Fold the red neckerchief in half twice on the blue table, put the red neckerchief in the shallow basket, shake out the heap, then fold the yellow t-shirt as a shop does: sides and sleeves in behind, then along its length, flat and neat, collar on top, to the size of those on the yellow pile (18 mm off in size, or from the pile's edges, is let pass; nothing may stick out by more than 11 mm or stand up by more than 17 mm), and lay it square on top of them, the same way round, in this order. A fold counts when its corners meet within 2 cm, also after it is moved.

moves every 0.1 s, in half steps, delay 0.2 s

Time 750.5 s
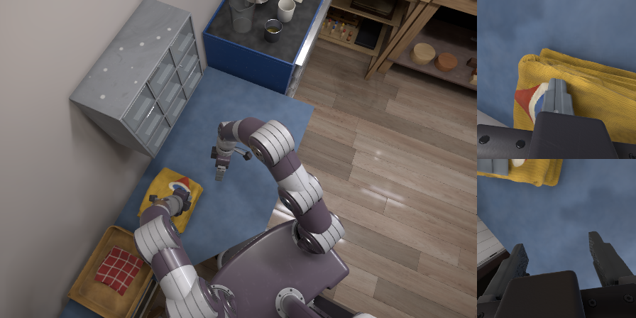C570 R482756332481593469507532594081e522647317 L450776310519591535461540417000e455662263

L501516498
L501514498
L501510498
Re497502500 L503506500e503510495
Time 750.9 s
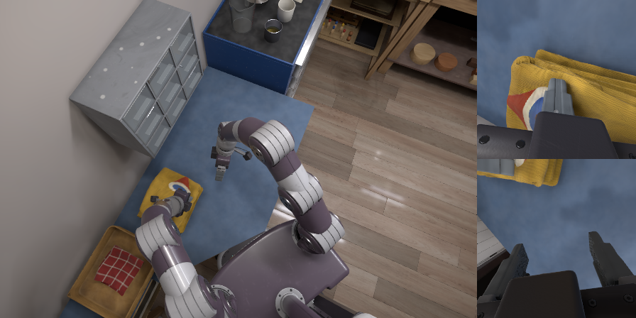C570 R483756331481593469507532594081e522647317 L450780310519592535461540417000e454665264

hold
hold
hold
L501500498
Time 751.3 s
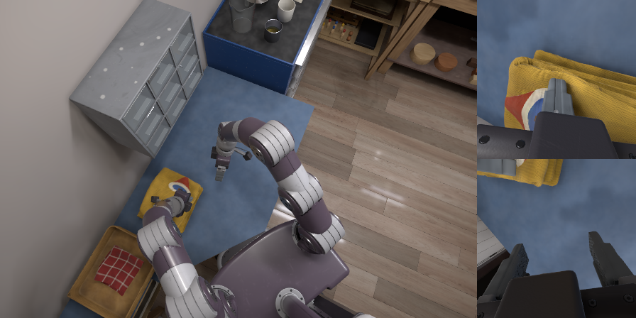C570 R482756331481593469507532594081e522647317 L450781310519591536461540417000e455666263

L502490497
L502478497
R501498498 L501466498
L500462497
L493466493
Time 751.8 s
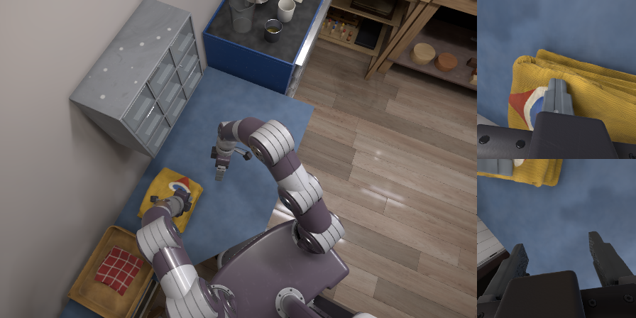C570 R482756332481593469507532594081e522647317 L450775310519591536461540417000e455662262

L485474487
L471476479
L459478471
L449480464
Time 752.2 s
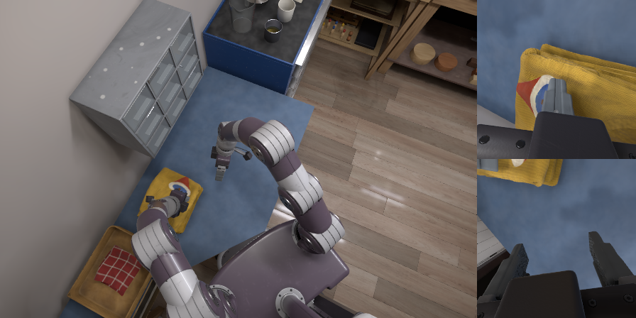C570 R483756332481593469507533594081e522647317 L445770307519591536461540417000e454657259

L447482460
L446484462
L448486463
L455492466
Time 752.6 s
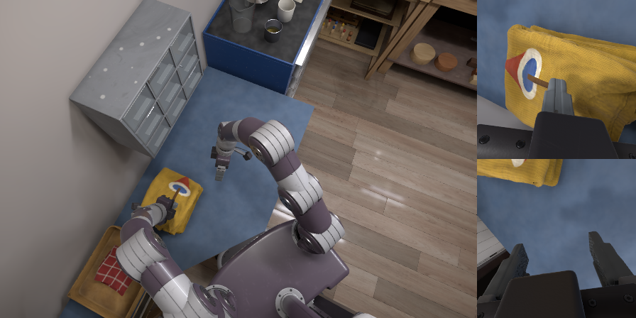C570 R482756331481593469507532594081e522647317 L433766299519591536461541417000e448654253

L465494473
L480496486
hold
hold
